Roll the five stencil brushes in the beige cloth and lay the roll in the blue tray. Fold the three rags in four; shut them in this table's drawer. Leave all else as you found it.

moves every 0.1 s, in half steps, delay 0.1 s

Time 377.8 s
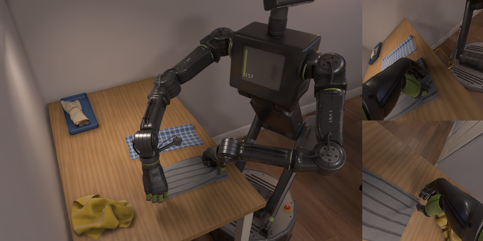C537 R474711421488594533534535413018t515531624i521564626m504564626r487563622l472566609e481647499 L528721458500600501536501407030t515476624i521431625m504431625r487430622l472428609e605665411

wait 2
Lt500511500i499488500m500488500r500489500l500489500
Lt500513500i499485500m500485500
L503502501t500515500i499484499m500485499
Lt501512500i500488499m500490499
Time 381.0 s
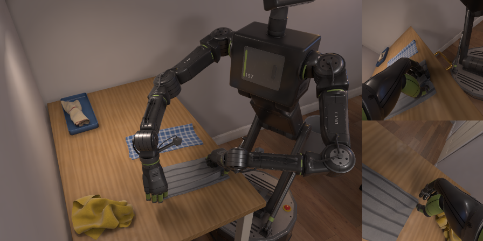C537 R474711421488594533534535413018t515531624i521564626m504564626r487563622l472566609e481647499 L531721455495599512536514408034t514476624i521427625m504427625r487426622l473425609e612667411

L512504493t501508501
L510504494t502508501
L510504492t502508501
L508504493t502508501
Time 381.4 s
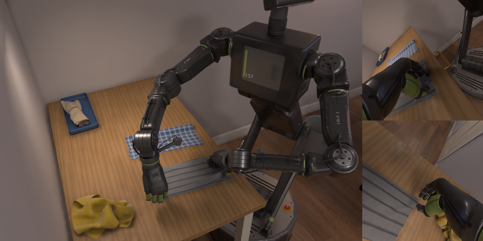C537 R474711421488594533534535413018t515531624i521564626m504564626r487563622l472566609e481647499 L533721453495599512536513408036t514478624i521427625m504427625r487426622l473425609e614667411

L507504497
hold
hold
Lt502506501
R503492503496502500500t500494500i500506500m500505500r500506500l500506500 L504492499t502510501i500497500m500497500r500497500l500496500
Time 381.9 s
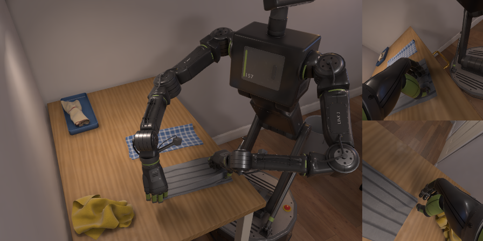C537 R474711421488594533534535413018t515531624i521564626m504564626r487563622l472566609e481647499 L533720452495599512536513408038t515480624i521427625m504427625r487426622l473425609e614667411

R506486504491506499500e479496519 L505472496t502511501
R508478505488512496500 L509458490500494500500l500497500
R511472506483516494500 L515456483497484499500t499497499
R512468508481518495500 L520460475495474498500t499494499
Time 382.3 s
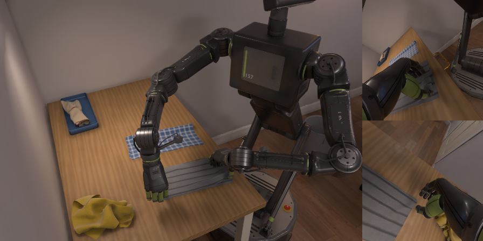C537 R475708421491596527529528409029t515525624i521569626m504569626r487569622l472571609e476647506 L535715451495599512539513409051t516490625i521424625m504424625r487424622l473421609e618664408

R514468509479520495500 L524468469495468498500t499493499
R516470507479520495500 L527472464494464496500
R516476507480520497500 L527474464496464495500
R516480507480520497500 L527476464497466497500
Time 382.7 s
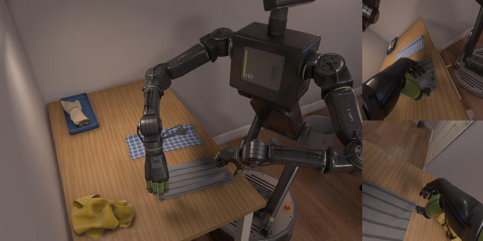C537 R478703422497599514518515403029t515525624i521570626m504569626r487569622l472572609e471648514 L539709444495600507557509418044t516483624i521424625m504424625r487424622l473421609e626660406

R516484509481520497500 L526478466497466497500
R519486510482522498500 L524478469497466497500
R521484509481524501500 L524478467497466497500
R521486509481526501500 L526478466496464495500e540470499
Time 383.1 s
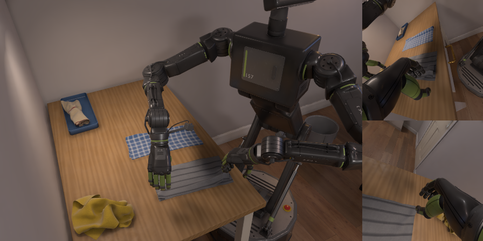C537 R481699422500600500502500400029t515525624i521570626m504569626r487569622l472572609e468649522 L544704436496600504576506436044t516483624i521424625m504424625r487424622l473421609e637655406

R523486508481526501500 L525478465496464495500
R523488508481524501500 L523482465497464497500
R521490509482524503500 L524484467499466496500
R521490509484522504500e504518509 L521484472499468496500
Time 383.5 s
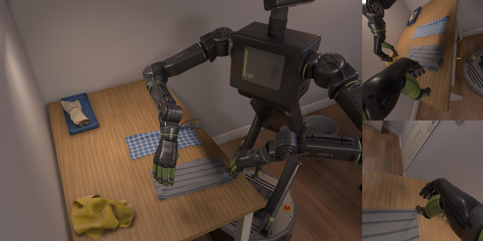C537 R486696423497599487484486402029t515525624i521570626m504569626r487569622l472572609e467653527 L549700428498600501591503458044t516483624i521424625m504424625r487424622l473421609e646649406

R518492508486520503500 L520484473497472497500
R516494507490516502500 L515488479497478499500
R513496506493512503500 L511492485499482498500
R508496503494508502500 L507494491499488498500
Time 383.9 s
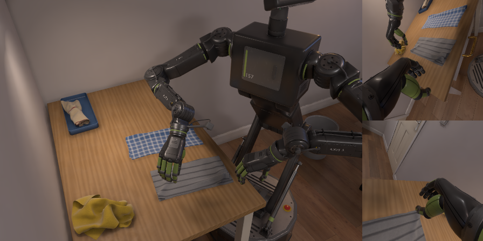C537 R490695425492597477469476408029t515525624i521570626m504569626r487569622l472572609e469658529 L554697422500600500598500479044t516483624i521424625m504424625r487424622l473421609e653646408

hold
hold
hold
hold
B501500499
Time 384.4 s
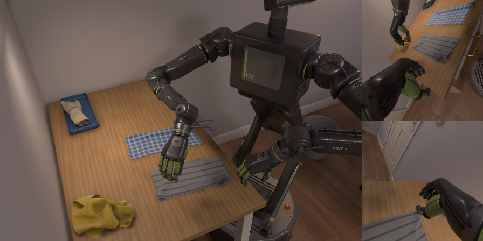C537 R490695425491597475467474409029t515525624i521570626m504569626r487569622l472572609e469659529 L554697421500600500598500483044t516483624i521424625m504424625r487424622l473421609e653646408

B505499492
B513497478
B522494461
B531491448
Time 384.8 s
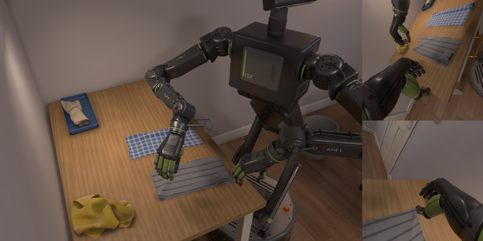C537 R484694427489596476463473411029t515525624i521570626m504569626r487569622l472572609e467659531 L548696421500600500598500478044t516483624i521424625m504424625r487424622l473421609e648646404

B537489438
B540488432
B541488429
B540489432
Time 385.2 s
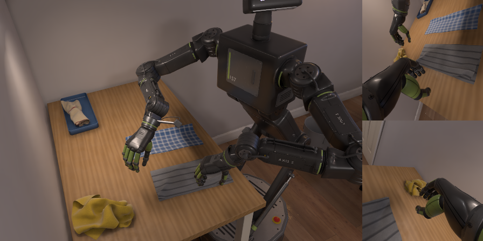C537 R453695439486597478447474419029t515525624i521570626m504569626r487569622l472572609e458659544 L514697421500600500592500460044t516483624i521424625m504424625r487424622l473421609e613646387

B536490438
B530491448
B522494461
B513497477
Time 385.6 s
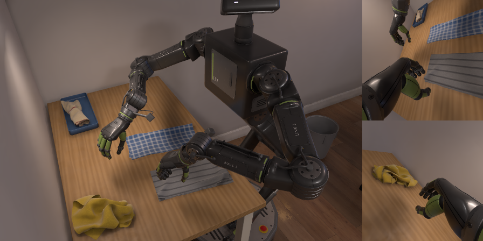C537 R428695455482597481434474430029t515525624i521570626m504569626r487569622l472572609e450659559 L485697427501600500583499445044t516483624i521424625m504424625r487424622l473421609e574646376

hold
hold
R504496500
hold
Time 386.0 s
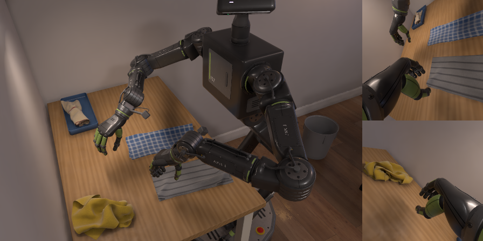C537 R425694459481596481432474431029t515525624i521570626m504569626r487569622l472572609e449659562 L482696428500600500582500443044t516483624i521424625m504424625r487424622l473421609e566646375

hold
hold
hold
hold
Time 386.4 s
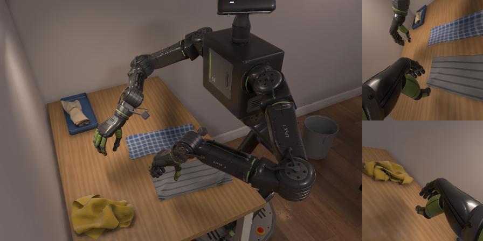C537 R425695458482597481432474431029t515525624i521570626m504569626r487569622l472572609e449659562 L481697428500600500582500443044t516483624i521424625m504424625r487424622l473421609e566646375

hold
hold
L497498482504500505500t499496500i500505500m500505500r500506500l500505500
L496498463506498510500
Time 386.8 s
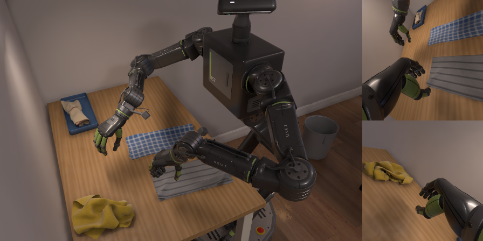C537 R425695458482597481432474431029t515525624i521570626m504569626r487569622l472572609e449659562 L481697427499600501582501443042t515482624i521425625m504424625r487424622l473422609e567645375

L494498446510498513500t500496500i500505500r500506500l500505500
L492498441513498516500t500496500i500505500m500505500r500504500l500505500
L488500436514498520500t500496500
L483500436513498523500t500496500l500503500
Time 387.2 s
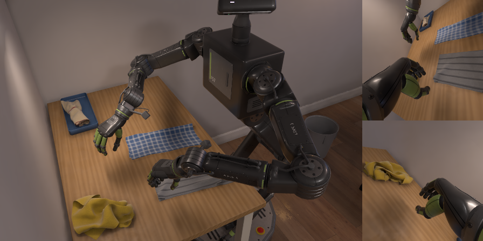C537 R425695458482597481432474431029t515525624i521570626m504569626r487569622l472572609e449659562 L479697416489599508582514445032t515478624i521431625m504430625r487431622l473428609e574644375

L477500442516498524500t500499500m500500501
L473500448516498524500t500495499i500504499m500501500
L468502461514498525500t500498500i500501500
L464504473514498525500t500496499i500502499m500502499
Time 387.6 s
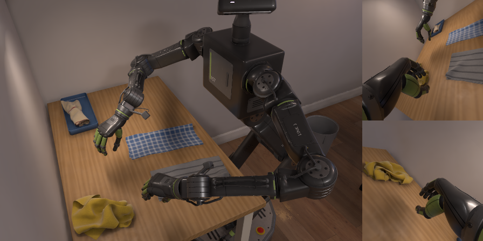C537 R425695458482597481432474431029t515525624i521570626m504569626r487569622l472572609e449659562 L472697403470593519579536450024t515473624i521435625m504432625r487432622l472430609e578646376

L460516479515496526500t500501501i500498501m500501500
L455528479515496528500
L453538480515498528500
L457540483515498526500m500499500
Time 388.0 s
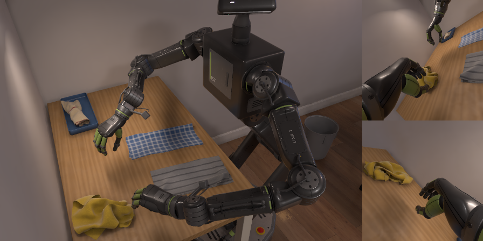C537 R425695458482597481432474431029t515525624i521570626m504569626r487569622l472572609e449659562 L464702398454585527572553456026t515474625i521433626m504433625r487432622l472430609e575656378

L465538488513496523500e467578541
L475528491508496516500e472564539
L488514496504498509500
L496504501
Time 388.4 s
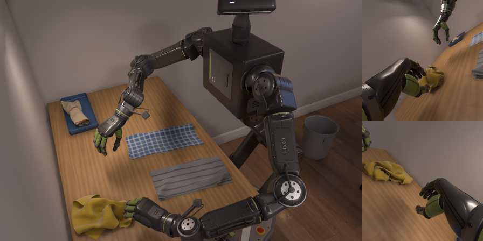C537 R425695458482597481432474431029t515525624i521570626m504569626r487569622l472572609e449659562 L456709396442574534564567463026t515474625i521433626m504432625r487432622l472430609e568673388

hold
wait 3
L501496502
L501494502
hold
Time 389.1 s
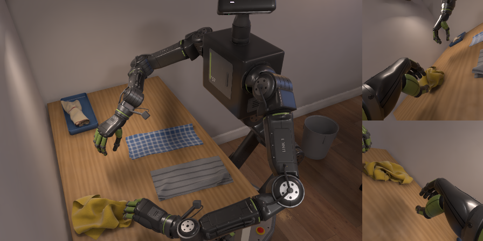C537 R425695458482597481432474431029t515525624i521570626m504569626r487569622l472572609e449659562 L456710396442574533564567463026t515474625i521433626m504432625r487432622l472430609e568673388

hold
hold
L499500503
L495504504
L495506504
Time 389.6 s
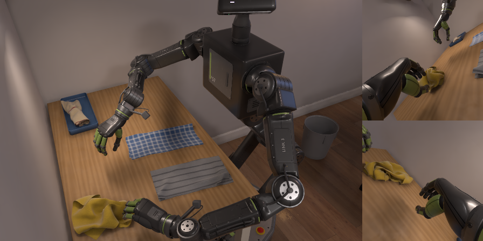C537 R425695458482597481432474431029t515525624i521570626m504569626r487569622l472572609e449659562 L455710396442574533564567463026t515474625i521433626m504432625r487432622l472430609e567674388

L495506504
L494506502
L494508502
L495508504
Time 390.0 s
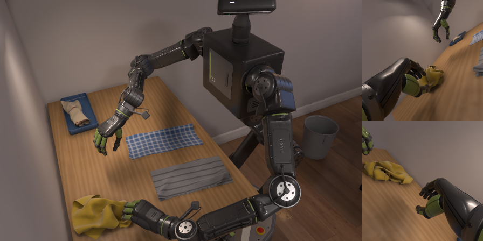C537 R425695458482597481432474431029t515525624i521570626m504569626r487569622l472572609e449659562 L454712396442574533564567463026t515474625i521433626m504432625r487432622l472430609e565675389

L495508504
L494506502
L494506502
L494508502
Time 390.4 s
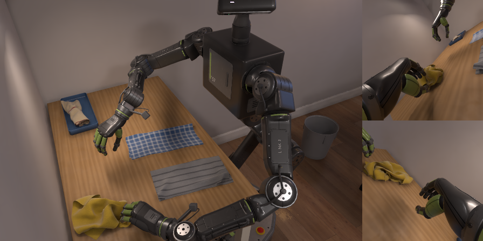C537 R425695458482597481432474431029t515525624i521570626m504569626r487569622l472572609e449659562 L453714396442574533564567463026t515474625i521433626m504432625r487432622l472430609e564676390

L494508502
L494506502
L494506502
L495508504
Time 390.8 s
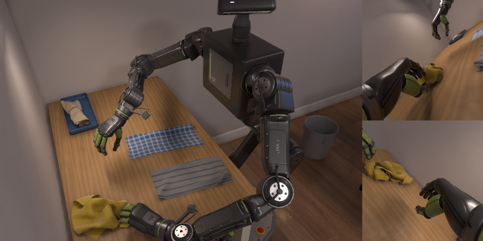C537 R425695458482597481432474431029t515525624i521570626m504569626r487569622l472572609e449659562 L451716396442574533564567463026t515474625i521433626m504432625r487432622l472430609e561677391

L494508502
L496506501
L498500501500500500500
L501498502
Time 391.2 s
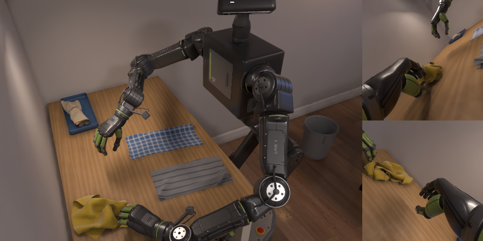C537 R425695458482597481432474431029t515525624i521570626m504569626r487569622l472572609e449659562 L450718396442574533564567463026t515474625i521433626m504432625r487432622l472430609e560678392

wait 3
L499498503t500496499i500504499m500502500r500503500l500502500
L495498504t500494499i500507499m500505500r500506500l500505500
L494498507t500494500
L496498506i500504500m500505500r500506500l500505500
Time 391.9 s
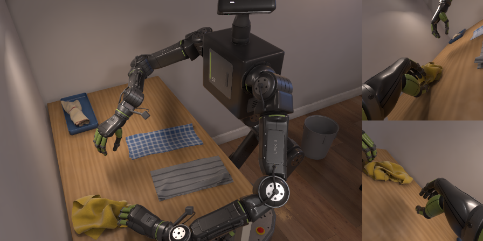C537 R425695458482597481432474431029t515525624i521570626m504569626r487569622l472572609e449659562 L449718397442574533564567463019t515470624i521437625m504435625r487436622l472433609e559678392

L498500505t500497500i500504500m500505500r500506500l500505500
L497500503t500496500i500504500m500505500r500506500l500505500
L499500503t500495500i500504500m500505500r500506500l500505500
L501500502i500504500m500505500r500506500l500505500
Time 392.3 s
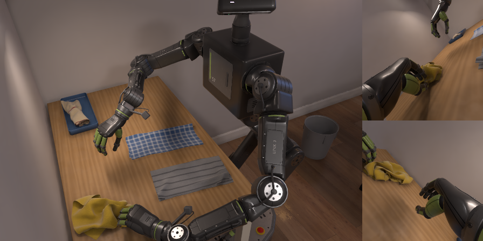C537 R425695458482597481432474431029t515525624i521570626m504569626r487569622l472572609e449659562 L449718397442574533564567463009t515466624i521442625m504441625r487443622l472439609e558678393

Lt500495500i500504500m500505500r500506500l500505500
Lt500495500i500505500m500505500r500506499l500505500
Lt500495500i500505500m500505500r500506499l500505500
Lt500495500i500505500m500505500l500505500
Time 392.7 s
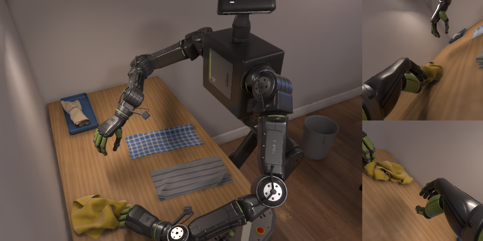C537 R425695458482597481432474431029t515525624i521570626m504569626r487569622l472572609e449659562 L449719397442574533564567463000t515461625i521446625m504446625r487449622l472444609e558679393

Lt500494500i500506499m500505500l501505500
L501498502t500494499
Lm500502499
Lt501488496i499507498m500503498l500501500
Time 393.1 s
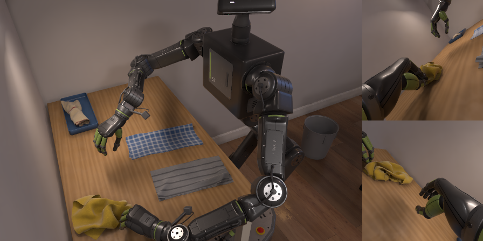C537 R425695458482597481432474431029t515525624i521570626m504569626r487569622l472572609e449659562 L449719397442574533564567463000t514459625i522450626m504451626r487453621l473450609e558679393

Lt502482493i498510496m501505497
Lt502480492i498511495
hold
Lm500506497
hold
L501496504
L501492504
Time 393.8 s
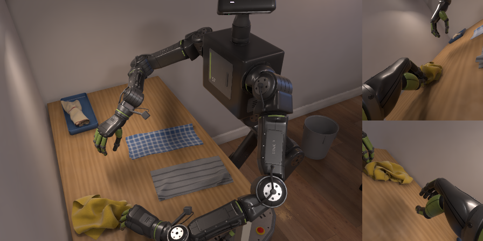C537 R425695458482597481432474431029t515525624i521570626m504569626r487569622l472572609e449659562 L449719397442574533564567463000t513456624i521449626m504451626r487453621l472451609e558679393

L503486501
L501482502
L501474502
L501468504
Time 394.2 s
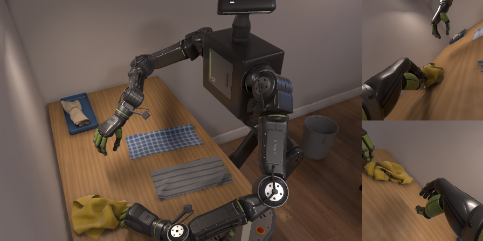C537 R425695458482597481432474431029t515525624i521570626m504569626r487569622l472572609e449659562 L449715397442574533564567463000t513456624i521449626m504451626r487453621l472451609e559677392

L501460502
L501458502e505478481
L501458502
L503460503t502499499i500501499m501499499r500496500l500496500
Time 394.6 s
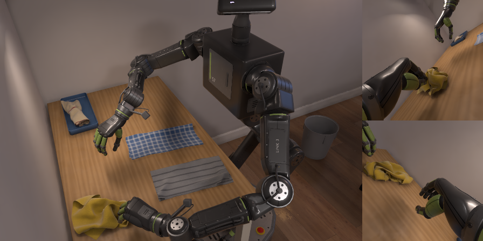C537 R425695458482597481432474431029t515525624i521570626m504569626r487569622l472572609e449659562 L448707397442574533564567463000t513456624i521449626m504451626r487453621l472451609e561673388

L501470504
Lt502497499i500503499
Lt503484494i499510497m500504498l500499500
Lt503482493i499511496
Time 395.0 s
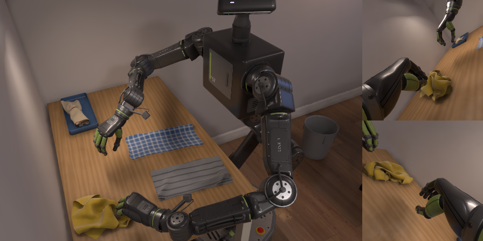C537 R425695458482597481432474431029t515525624i521570626m504569626r487569622l472572609e449659562 L449704397442574533564567463000t514457624i521448626m504450625r487449621l472447609e562672387

Lt502486495i499509497
Lt502492497i500506497m500502499
hold
Lt502493498i499506498
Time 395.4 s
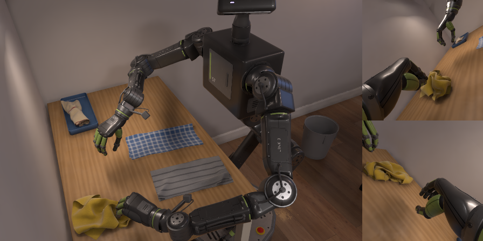C537 R425695458482597481432474431029t515525624i521570626m504569626r487569622l472572609e449659562 L449704397442574533564567463000t514455624i521449626m504450625r487449621l472447609e562672387

Lt503488495i499508497m501503498
hold
Lt502491497i499507497m501502499
Lt502488496i498509497m500504499
Lt502486495i498509496m500504498
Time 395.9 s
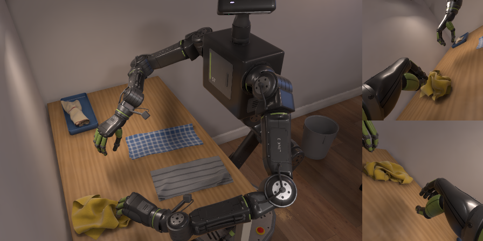C537 R425695458482597481432474431029t515525624i521570626m504569626r487569622l472572609e449659562 L448704397442574533564567463000t514455624i522448626m504449625r487449621l472447609e562672387

Lt502489496i499508497m500504498
Lt502495498i500505498m500502499
Lt502492497i499507498m500503499
Lt502491496i499507497
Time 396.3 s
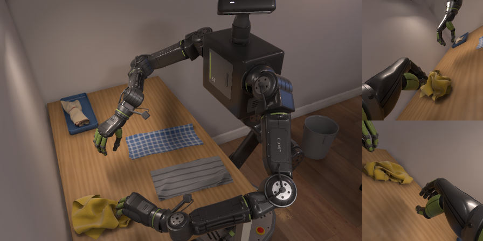C537 R425695458482597481432474431029t515525624i521570626m504569626r487569622l472572609e449659562 L448704397442574533564567463000t514455624i522448626m504450625r487449621l472447609e562672387

hold
Lt502493498i499506498m501502499
Lt503489496i499508497m501503498
Lt503488496i499509497
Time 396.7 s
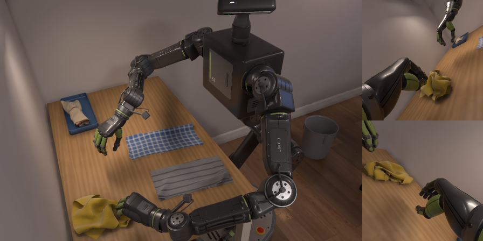C537 R425695458482597481432474431029t515525624i521570626m504569626r487569622l472572609e449659562 L448704397442574533564567463000t514455624i521448626m504450625r487449621l472447609e562672387

Lt502491497i499507497
Lt502490496i499508497
Lt502491497i499508497
Lt502489496
hold
Lt502490496
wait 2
Lt502490496
Lt502489496
Li499509497
hold
Lt502490496
L501498502498502494500t502495497i500501499m500500499r500497501l499497500
L500498500494502490500t502508500i500493500m500489501r500488501l498490501
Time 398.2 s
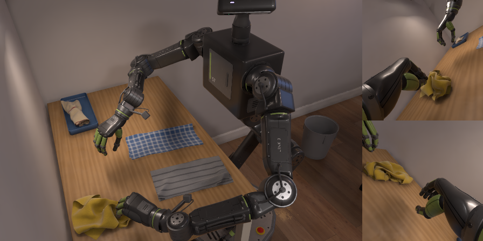C537 R425695458482597481432474431029t515525624i521570626m504569626r487569622l472572609e449659562 L449704397442574534565567463000t514455624i521449626m504449625r487449621l472447609e562671387

L497498499492500486500t502518501i500483500m500484501r500484501l499483500
L498500501489500483500t501521501i500483500m500479502r500481500l501485500
L498502501488500479500t500518501i500485500m500488500r500488499l501490499
L497504499487500477500i500493499m500493499l501493499
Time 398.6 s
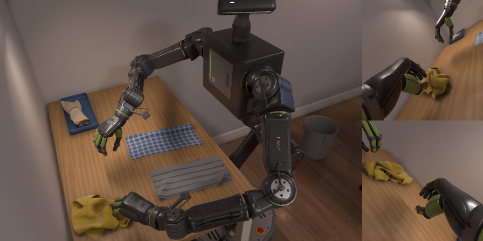C537 R425695458482597481432474431029t515525624i521570626m504569626r487569622l472572609e449659562 L448705396451583529571556458025t515472624i521433626m504431627r487431622l472431610e560666383

L496506501487500477500
L496506501487500477500
L497508499488498479500
L497508499488498479500
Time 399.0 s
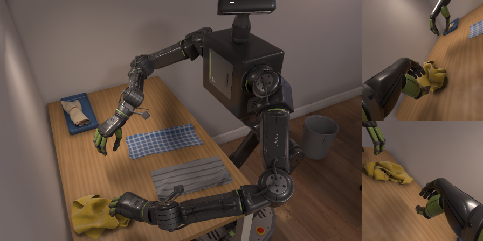C537 R425695458482597481432474431029t515525624i521570626m504569626r487569622l472572609e449659562 L448707396466592521579540454035t515478624i521428625m504428625r487427621l472426609e555659381

L499512503488500481500
L497514503489500483500e471480498
L497522503490500485500
L495526504490500485500
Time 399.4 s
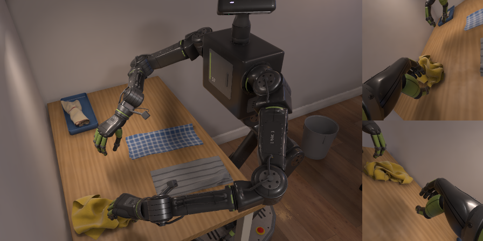C537 R425695458482597481432474431029t515525624i521570626m504569626r487569622l472572609e449658562 L448710395478597513584525451036t515479624i521428625m504428625r487427621l472425609e550655380

L498530505492500484500
L497528503492500484500
L499524503493500488500
L500520504494500491500
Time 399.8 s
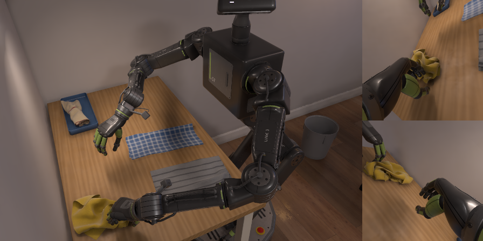C537 R425695458482597481432474431029t515525624i521570626m504569626r487569622l472572609e449658562 L447716395489599507586514450036t515479624i521428625m504428625r487427621l472425609e546655382

L501510502496500495500
hold
hold
hold
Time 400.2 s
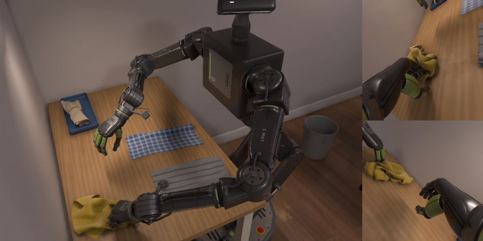C537 R425695458482597481432474431029t515525624i521570626m504569626r487569622l472572609e449658562 L447720395493600504586508450036t515479624i521428625m504428625r487427621l472425609e543656382

L501500502
L501506502
L501510504
L501510504
L501510502
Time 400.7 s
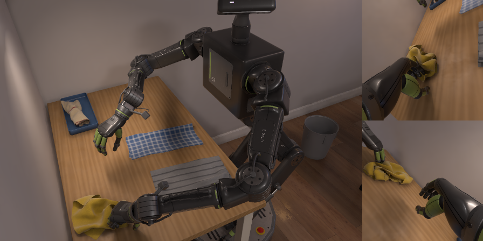C537 R425695458482597481432474431029t515525624i521570626m504569626r487569622l472572609e449658562 L447721395493600505586509450036t515479624i521428625m504428625r487427621l472425609e543656383

hold
hold
L503508501
hold
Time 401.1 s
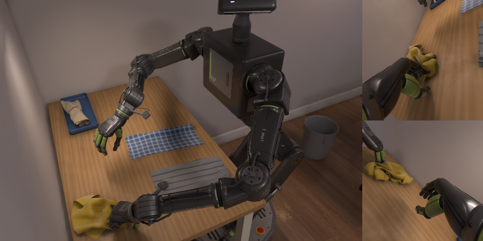C537 R425695458482596481432474431029t515525624i521570626m504569626r487569622l472572609e449658562 L447721395493600504586508450036t515479624i521428625m504428625r487427621l472425609e542657383

Lt499499500
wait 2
Lt499494500i500504500m500505500r500504500l500506500
L503504503499500498500t499495500
L503502503i500504500m500505500r500504500l500506500
L500502504497500499500t500494500i500504500m500505500r500504500l500505500
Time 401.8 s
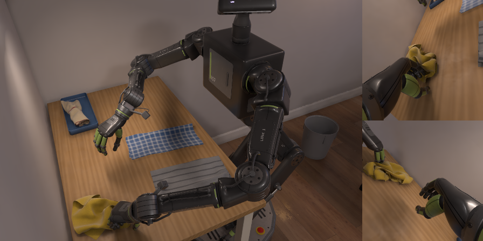C537 R425695458482597481432474431029t515525624i521570626m504569626r487569622l472572609e449658562 L447721395494600504586507450030t515477625i521431625m504432625r487431621l472431609e542656383

Lt500495500i500504500m500505500r500504500l500505500
L500502504500500500500t500495500i500504500m500505500r500504500l500505500
Lt500495500i500504500m500505500r500504500l501505500
L501500502t500495500i500504500m500505500r500504500l501504500
